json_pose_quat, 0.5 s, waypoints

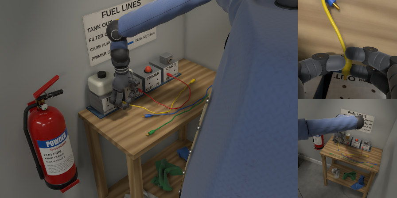R 653 -628 49, -2 0 -100, 30 95 -1, 2, tips 0 -15 157, 15 6 161, -15 14 160. Base. Camera 64 424 919, 34 -75 -57, -92 -39 -4
{"arm": {"position": [0.653, -0.628, 0.049], "rotation": [0.009, -0.151, -0.989, 0.002], "gripper": 0.002, "thumb": [0.000, -0.015, 0.157], "index": [0.015, 0.006, 0.161], "middle": [-0.015, 0.014, 0.160]}, "base": [0.000, 0.000, 0.000]}

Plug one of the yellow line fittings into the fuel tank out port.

{"arm": {"position": [0.656, -0.629, 0.045], "rotation": [0.005, -0.151, -0.989, 0.005], "gripper": 0.000, "thumb": [0.000, -0.004, 0.151], "index": [0.015, -0.005, 0.154], "middle": [-0.015, 0.002, 0.154]}}
